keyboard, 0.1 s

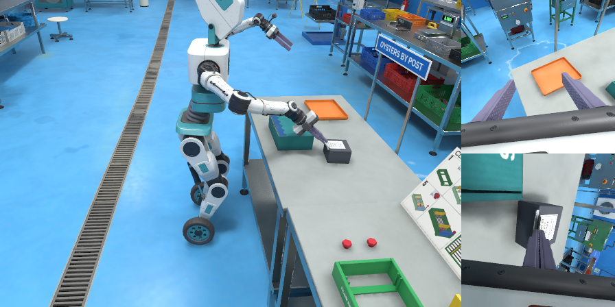R 490 876 1568, 76 65 -2, 65 -76 -2, 0. L 387 600 2292, 79 57 -20, -24 0 -97, 100. Base. Camera 972, 1 52 85, 100 -2 0

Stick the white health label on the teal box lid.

R> x1
